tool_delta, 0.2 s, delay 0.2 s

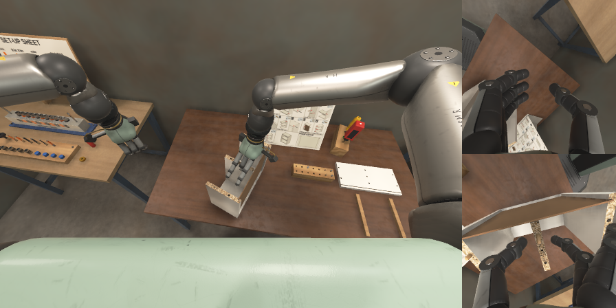R 69 583 327, -6 100 -7, -62 -10 -78, 39, tips 0 -29 145, 23 102 129, 0 28 147, -23 101 131. L -349 499 372, -8 97 24, -43 -25 87, 34, tips 0 26 145, 23 -25 147, 0 -25 147, -23 -25 146. Base. Head 0 57. Camera 855, 0 84 54, 100 0 0

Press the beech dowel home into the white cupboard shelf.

R500500505511500500501t500500500i500499500m500500500r500502498 L500500500500500500501t500500500i500500500m500501500r500500500 B500500500
